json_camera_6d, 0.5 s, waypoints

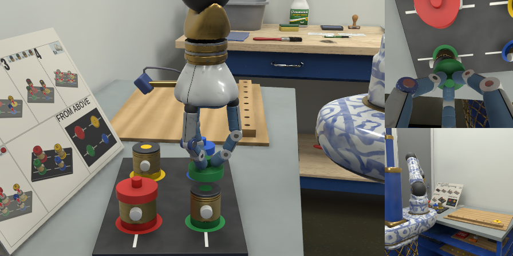R 21 45 703, 1 93 36, 57 -30 77, 10, tips 0 -12 146, 12 7 146, -11 6 146. Base. Camera 399, 0 -94 -34
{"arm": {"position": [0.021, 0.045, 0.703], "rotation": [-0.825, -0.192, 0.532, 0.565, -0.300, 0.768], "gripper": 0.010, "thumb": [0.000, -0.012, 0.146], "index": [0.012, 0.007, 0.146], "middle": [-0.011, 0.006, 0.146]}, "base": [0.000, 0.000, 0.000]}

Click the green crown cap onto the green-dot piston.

{"arm": {"position": [0.021, 0.052, 0.698], "rotation": [-0.824, -0.192, 0.533, 0.566, -0.290, 0.772], "gripper": 0.000, "thumb": [0.000, 0.001, 0.140], "index": [-0.003, -0.002, 0.137], "middle": [0.005, -0.003, 0.136]}, "base": [0.000, 0.000, 0.000]}
